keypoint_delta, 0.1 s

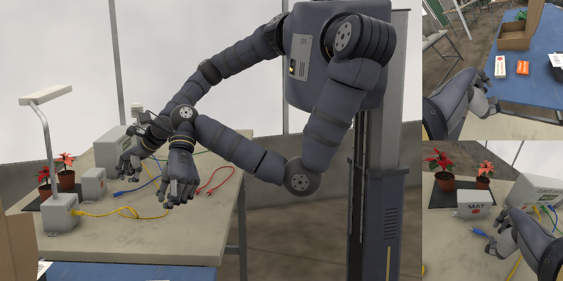R -294 536 1481, -23 95 -24, -72 0 69, 13, tips 17 28 106, 17 67 108, 6 43 74, -10 40 66, -22 39 60. L -129 436 1036, -40 90 -15, -36 0 93, 13, tips 17 -28 106, 17 -67 108, 7 -44 74, -10 -40 66, -21 -40 59. Base. Camera 571, -1 27 96, 100 4 0

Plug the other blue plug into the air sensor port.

R485515485504500497497500503t500500500i500501500m500500500r500500500l500500500 L500500500502500496498500504t500500500i500499500m500500500r500500500l499500499 B500500500
